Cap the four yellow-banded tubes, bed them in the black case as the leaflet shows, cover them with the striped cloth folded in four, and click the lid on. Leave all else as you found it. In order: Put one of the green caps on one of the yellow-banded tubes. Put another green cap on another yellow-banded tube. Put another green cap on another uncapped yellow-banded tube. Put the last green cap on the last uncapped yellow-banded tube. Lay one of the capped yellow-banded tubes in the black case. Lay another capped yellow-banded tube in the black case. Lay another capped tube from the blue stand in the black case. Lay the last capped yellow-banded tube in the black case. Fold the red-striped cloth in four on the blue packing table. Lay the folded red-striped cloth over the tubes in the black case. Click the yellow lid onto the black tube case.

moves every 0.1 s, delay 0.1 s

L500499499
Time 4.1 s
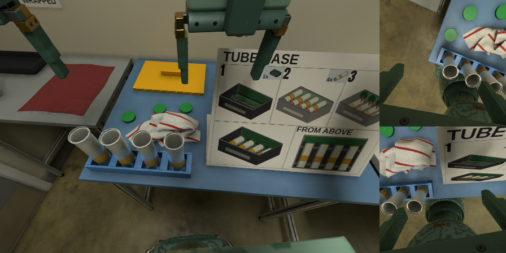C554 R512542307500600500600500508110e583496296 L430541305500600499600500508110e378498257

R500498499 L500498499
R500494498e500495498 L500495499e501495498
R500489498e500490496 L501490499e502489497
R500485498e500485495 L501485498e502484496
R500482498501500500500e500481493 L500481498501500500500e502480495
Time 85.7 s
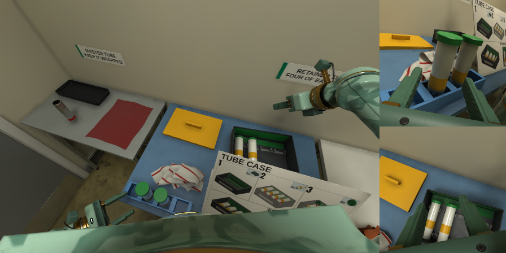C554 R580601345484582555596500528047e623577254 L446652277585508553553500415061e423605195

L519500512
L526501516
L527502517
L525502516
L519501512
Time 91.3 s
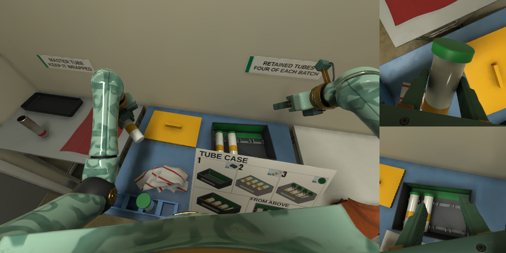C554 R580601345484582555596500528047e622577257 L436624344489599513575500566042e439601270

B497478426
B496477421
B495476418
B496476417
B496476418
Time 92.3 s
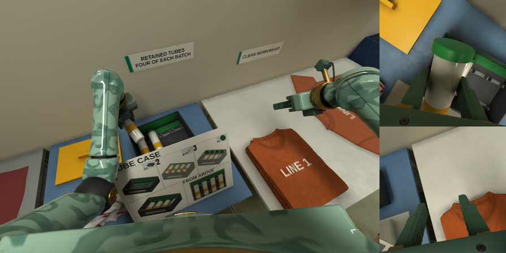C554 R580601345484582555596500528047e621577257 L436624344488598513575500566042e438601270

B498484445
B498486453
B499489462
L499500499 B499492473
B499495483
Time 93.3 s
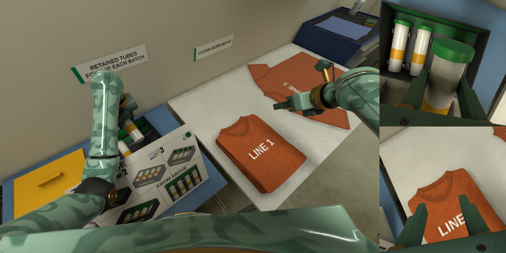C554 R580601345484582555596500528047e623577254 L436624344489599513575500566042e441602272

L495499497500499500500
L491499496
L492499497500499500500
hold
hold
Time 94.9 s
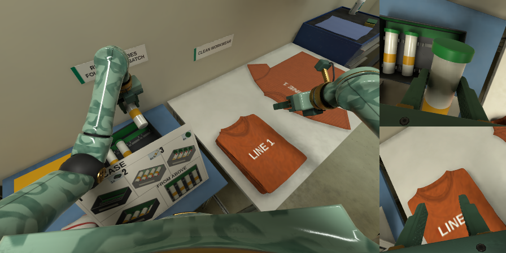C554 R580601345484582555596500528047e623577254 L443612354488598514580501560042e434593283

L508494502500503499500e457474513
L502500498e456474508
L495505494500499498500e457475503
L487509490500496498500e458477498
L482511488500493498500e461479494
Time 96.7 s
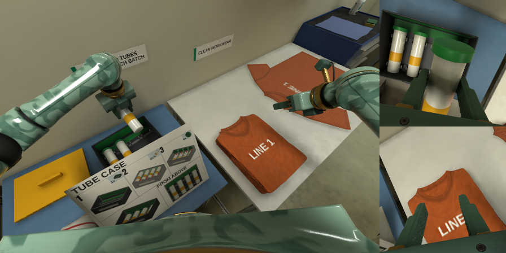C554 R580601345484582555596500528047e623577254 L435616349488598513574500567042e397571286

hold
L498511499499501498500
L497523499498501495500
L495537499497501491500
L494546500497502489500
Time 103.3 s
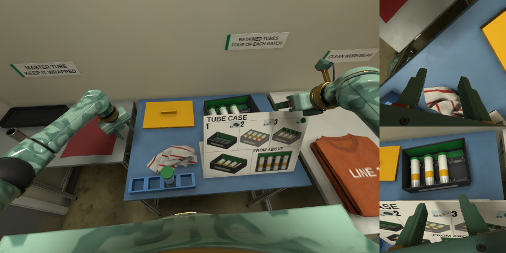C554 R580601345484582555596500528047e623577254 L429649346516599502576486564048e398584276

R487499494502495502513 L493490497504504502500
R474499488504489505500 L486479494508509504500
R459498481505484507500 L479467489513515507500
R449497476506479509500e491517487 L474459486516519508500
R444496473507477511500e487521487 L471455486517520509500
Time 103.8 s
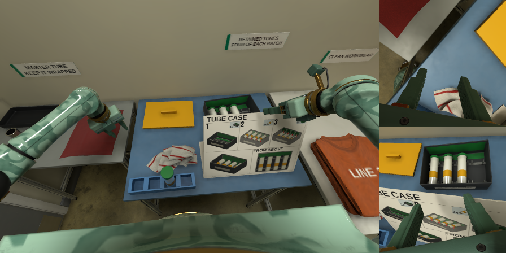C554 R570601340471578555591504541060e622579251 L424641343511599511584484552048e390582270

R443496473508477511500e485522488 L471454486518520509500
R443497473508477511500e484520492 L472454486518521510500
R443497472508476511500e483520495 L472453486517521510500
R444498471507476511500e481520497 L473454486517520509500
R445501471507477510500e478521498 L474455487517519509500
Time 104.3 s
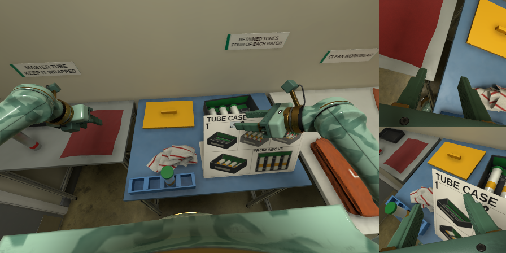C554 R538599325433560543560511579060e615590246 L408614335505591542599490509048e371569252

R447509472507478510500e474522497 L480463489514516507500
R450519474507479510500e471523494 L486474493509512505500
R457530477506481509500e470522490 L493486497505507503500
R463539480505484507500e471519489
R469547483504487505500e472517489
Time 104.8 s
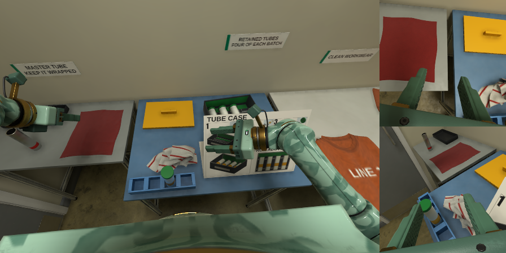C554 R512608312412543519525508596060e601602244 L400601331508582557599500486048e362552237

R473550485503489505500e472515490
R475549485503489505500e472513493
R475549485504489504500e471511497
R476549486504489504500e471510501
R477548486503490504500
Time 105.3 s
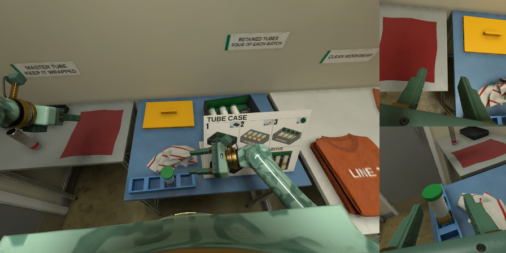C554 R499632304406534503505504600060e585609240 L400601331508582557599500486048e362551237

R481538489503492503500
R486527492502494502500
R494514496
R499505498
hold
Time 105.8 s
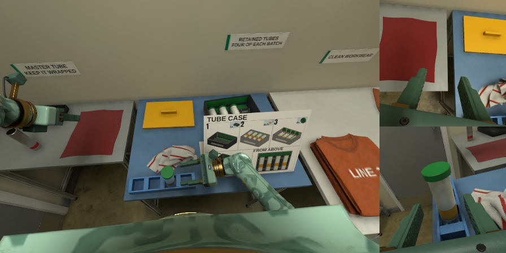C554 R490649299404528492492500600060e574613242 L400601331508582557599500487048e362551237

hold
R491503499
R481507499
R474509498
R473509498
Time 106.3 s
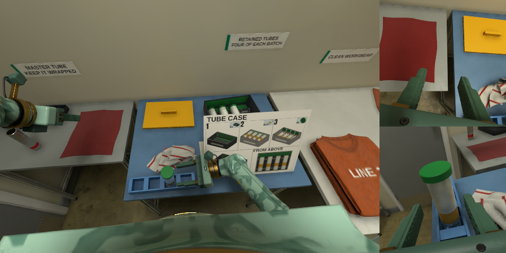C554 R485651299405529492492500600060e571613243 L400601331508582557599500487048e361551237

R477507498
R482505498
R490503498
R496501499
hold
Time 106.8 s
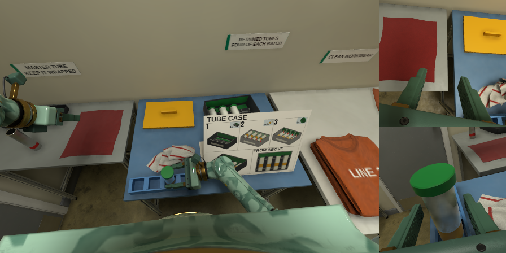C554 R476654298405529492492500600060e563614244 L400601331508582557599500487048e362551237

hold
R501499500500500500460
R501499500500500500460
R500500500500500500460
R500500500500500500490
R500500500500500500490
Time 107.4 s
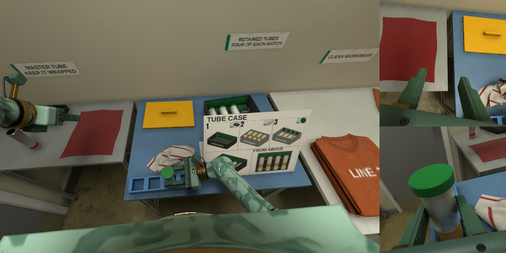C554 R476654298405529492492500600041e563614244 L400601331508582557599500487048e362551237

R500500500501500500490
R500498500
R500488500
R500475500
R501463500
R501454499e513499499
R500448499e512499502
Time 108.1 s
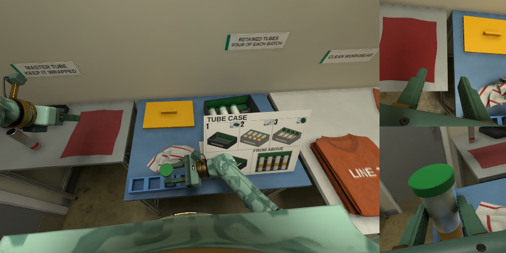C554 R476645298405530493492499600041e567614243 L400601331508582557599500486048e362551237

R500445499e512498506
R500443499499499501500e511497511
R500446499e509497515
R500455499e506497515
R500469500e503498512
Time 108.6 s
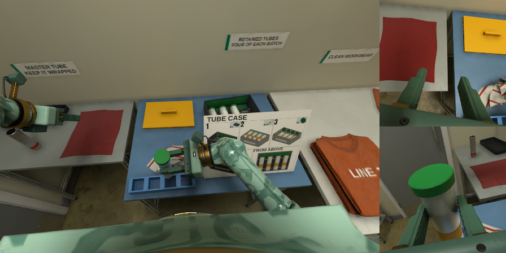C554 R476617298405530493492500600041e573612247 L400601331508582557599500486048e362551237

R500483500
hold
hold
hold
B501498503
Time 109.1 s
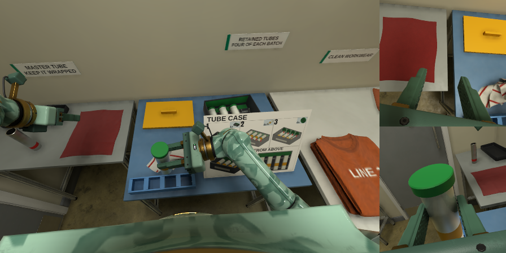C554 R476609298405529492492500600041e574612250 L400601331508582557599500486048e362551237

B503493513
B506487528
B510480542
B513474554
B515469564
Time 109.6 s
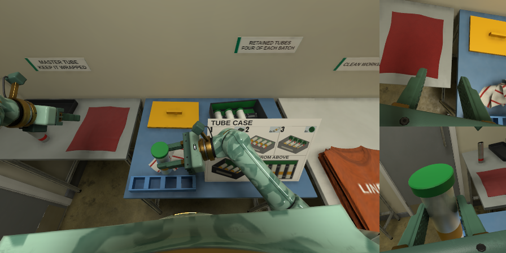C554 R476609298405529492492500600041e573612248 L400601331508582557599500486048e361551239

B517466571
B519464575
B519464575
B518466573
B516469566
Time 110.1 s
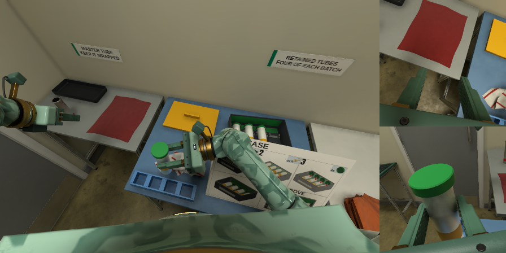C554 R476609298405529492492500600041e572612247 L400601331508582557599500486048e360551239

B513473556
B510478544
B507485531
B504492516
hold
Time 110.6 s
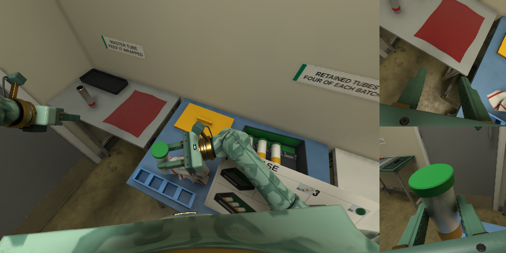C554 R476609298405529492492500600041e573612249 L400600331507582557599500487048e361551237

R498499499
hold
hold
hold
hold
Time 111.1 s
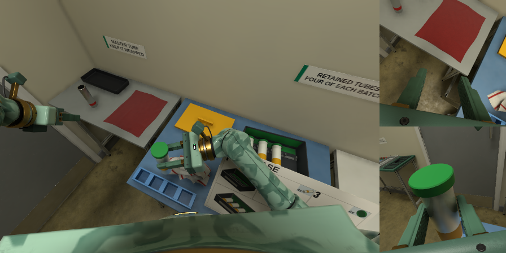C554 R476609298405529492492500600041e574612250 L400601331508582557599500487048e361551237

hold
R509498509498506499500
R519496520496514498500
R530494531494522497500
R537492538493527496500e508500485
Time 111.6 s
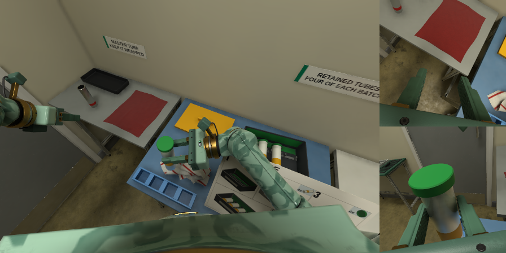C554 R481608303405531504505504600041e576612249 L400601331508582557599500486048e362551237

R541492542492530495500e504500486
R543493542491530495500e499501490
R546497539489530495500e498501493
R550501535487529494500e498501497
R553506528485528493500e501500501
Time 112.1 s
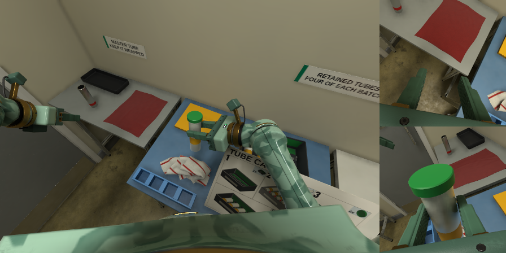C554 R503605324422543544555517582041e578612243 L400601331508582557599500486048e362551237

R555512521482526492500e506498504
R557517514479524492500e512496507
R557519509478522493500e517494509
R558520505478520493500e521492511
R558519502478519492500e524489513
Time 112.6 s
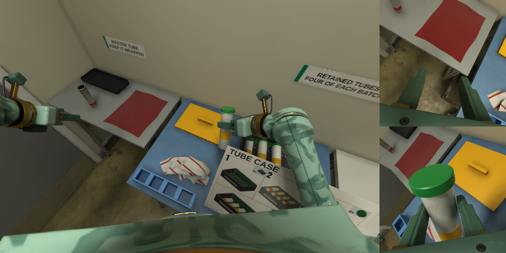C554 R530611333448566554584528546041e583610246 L400601331508582557599500486048e362551237

R559517499478518492500e528486514
R559514496478517492500e532483515
R560512493478516492500e535479514
R559510492479516491500e536475513
R559509491479515491500e536472512
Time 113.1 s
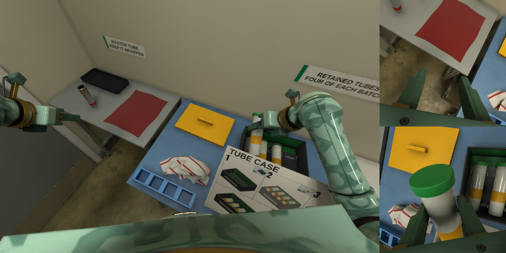C554 R560619332474589537597526505041e598602252 L400601331508582557599500486048e362551237

R559509491479515492500e534470511
R558508491480515492500e531469511
R555507491481514492500e527470511
R544505492484511494500e520476509
R531503494489508496500
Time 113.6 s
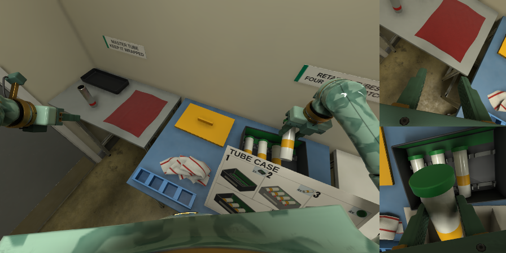C554 R593623327496600504595505470041e614587257 L400601331508582557599500486048e361551237

R516501497494504498500
R506500499498502499500
hold
hold
R505509499498499499500
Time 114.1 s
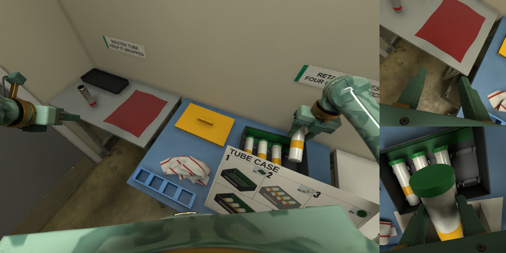C554 R599624326499600497593500464041e618582259 L400600331508582557599500487048e362551237

R513519498494499498500
R522530498491499497500e489510507
R528537499489500496500e484512511
R530541498488500495500e481513514
R529541498489499495500
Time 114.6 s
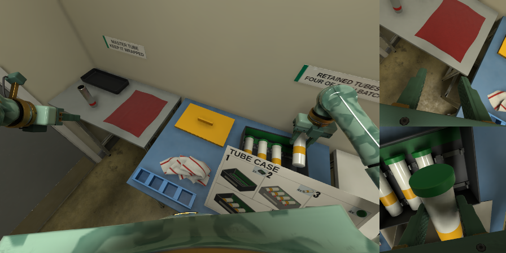C554 R609638325502598482593491465041e614586262 L400601331508582557599500487048e361551237

R525543498491499496500
R520543498493499496500
R512543499496499497500
R506542499
R502538499500500498500
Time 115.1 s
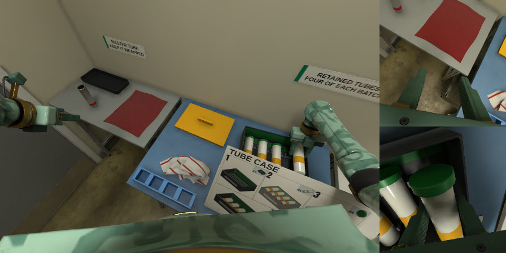C554 R619660324507594468593482468041e604590272 L400601331508582557599500487048e361551237

R500532499
R499523500
R499514500
R500506500
hold
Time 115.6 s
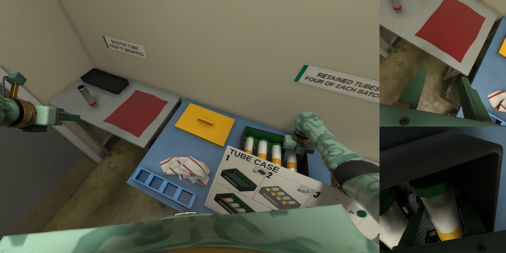C554 R619672323508594467593481468041e598591277 L400601331508582557599500487048e362551237

hold
hold
R500502500
Re507494501
R500502501e512490502
Re512489502
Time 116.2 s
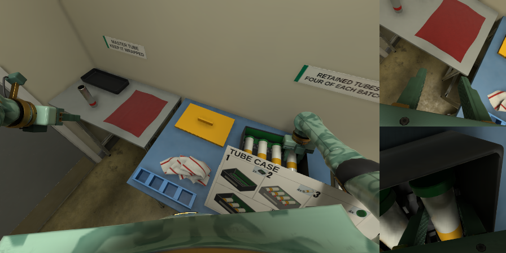C554 R620672323509594467593480468041e599590278 L400601331508582557599500487048e362551237

Re510489502
Re509489503
R500502500501500500500e508489504
Re508489505
R500502501e507488505
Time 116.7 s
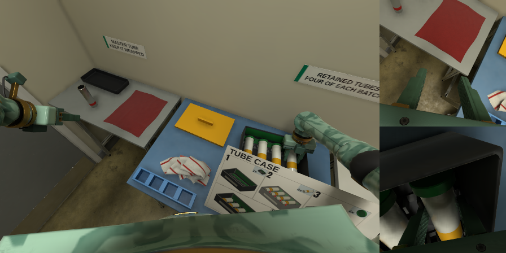C554 R620673323509594467593480468041e604584280 L400601331508582557599500487048e362552237

Re506489506
R500501501e504489506
Re503490506
hold
R501501500
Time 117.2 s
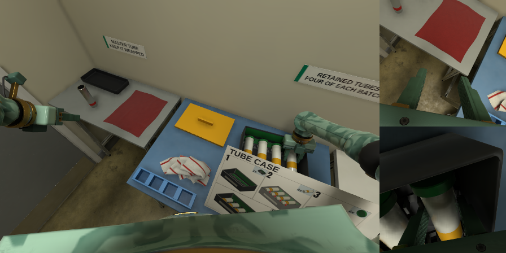C554 R619673323508594467593481468041e606578284 L400601331508582557599500487048e362551237

hold
hold
R500500500500500500500
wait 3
R500500500500500500510 L498499498
R500499500500500500506 L496499496500499500500
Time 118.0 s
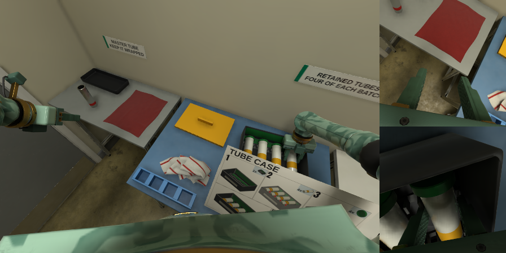C554 R619673323508594467593481468041e606578284 L400601331508582557599500487048e362551237

R499492501501500500500
R498482501 L499499498
R494468501
R491456502
R487449502500501500500
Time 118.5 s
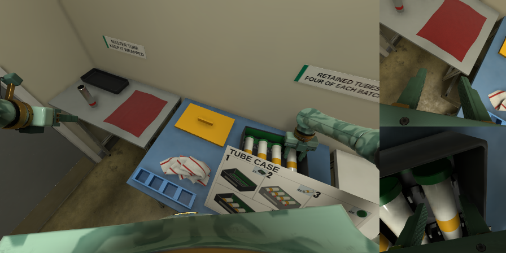C554 R618665324509594468593481468047e612573281 L399600330507582557599500487048e361549235

R483447502500502500500
R476450502500504501500 L500500500
R469453501501506501500
R465455501501507500500
R464456500501507500500
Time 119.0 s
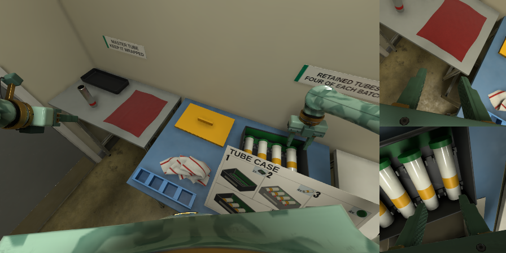C554 R607640325507595471591481463047e622561277 L399600330507582557599500487048e361549235

R463457500502507500500
R462457500502507500500
R461458501502507501500
R458460501502508501500
R454467501502509500500
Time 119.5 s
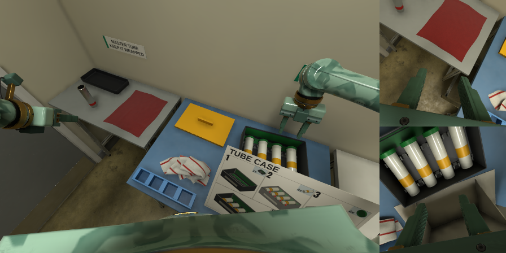C554 R588617326505597475585483451047e623553280 L399600330507582557599500487048e361549236

R450474501503509500500
R447483502503510500500
R445490502503510500500
R444496501504510500500
R444499501504511499500
